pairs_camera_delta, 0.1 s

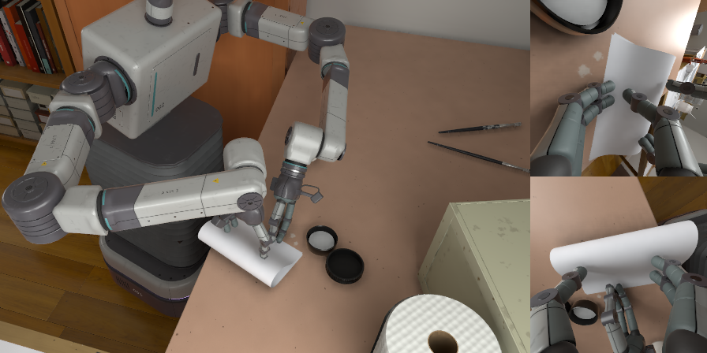R -41 138 1042, -1 70 72, -70 -52 49, 90, tips 0 -54 146, 12 53 147, -12 53 147. L 22 139 1103, -28 96 9, -28 0 -96, 10, tips 0 14 146, 12 -13 147, -12 -13 147. Camera 1728, 1 -70 -71

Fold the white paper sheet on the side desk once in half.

R: position x=-2 y=+16 z=+12 rotation rx=+0.0 ry=-0.1 rz=-0.1 grip=-1 thumb thumb_x=+0 thumb_y=+0 thumb_z=+0 index index_x=+0 index_y=+0 index_z=+0 middle middle_x=+0 middle_y=+0 middle_z=-1 | L: position x=+0 y=+4 z=+4 rotation rx=-0.1 ry=-0.1 rz=+0.1 grip=+5 thumb thumb_x=+0 thumb_y=+0 thumb_z=-1 index index_x=+0 index_y=-5 index_z=+1 middle middle_x=+0 middle_y=-5 middle_z=+2
